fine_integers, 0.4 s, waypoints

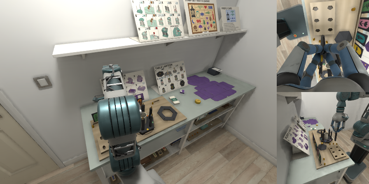R 450 -100 256, -1 0 -100, 49 -87 -1, 14, tips 0 -14 156, 17 0 157, 0 19 157, -16 0 157. Base. Camera 8 107 752, 63 -52 -58, -64 -77 0
44981,-10029,25616,-30344,-7912,63,1375,0,-1362,15647,1682,0,15674,0,1913,15696,-1600,0,15703,0,0,0

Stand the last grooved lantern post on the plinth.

45060,-16281,25493,-31279,3053,-10,0,0,147,14763,-818,200,14174,0,-732,14073,900,200,14103,7,0,0
